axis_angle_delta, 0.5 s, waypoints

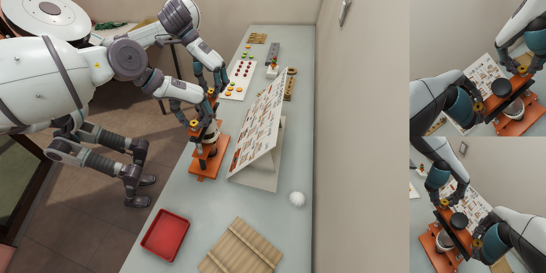R 655 -306 286, 1 -1 -100, 100 8 1, 19, tips 21 38 153, 34 76 155, 8 78 154. L 707 -144 284, 0 -1 -100, -89 46 0, 20, tips 21 -36 153, 34 -78 155, 9 -76 154. Base. Camera 755 -737 697, -11 66 -74, 99 4 -11

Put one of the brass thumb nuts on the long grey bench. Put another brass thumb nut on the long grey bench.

right position: -1.8 -2.3 1.7; rotation: 0.12 0.04 0.99 2.8; gripper: 0.4; thumb: 0.1 1.3 -0.4; index: -0.1 -0.7 -0.2; middle: 0.0 -0.6 -0.2
left position: 0.1 2.7 1.3; rotation: 0.05 -0.10 0.99 4.9; gripper: 0.5; thumb: 0.2 -1.4 -0.4; index: -0.2 0.9 -0.2; middle: 0.0 0.5 -0.2
base: 0.0 0.0 0.0
